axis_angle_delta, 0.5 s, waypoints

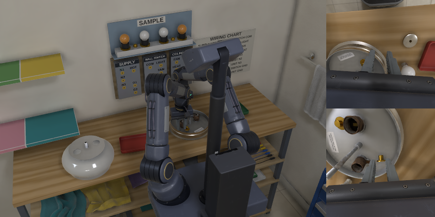R 584 -142 952, -5 -8 -100, 90 43 -8, 22. L 397 -44 975, 1 0 -100, 15 99 0, 25. Base. Camera -819 460 2042, 77 -26 -58, -34 -94 -3

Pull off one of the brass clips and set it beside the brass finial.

right position: -0.3 -0.5 -5.7; rotation: 0.05 0.05 1.00 1.5
left position: 0.0 0.0 -0.1; rotation: 0.21 0.01 -0.98 0.1
base: 0.0 0.0 0.0
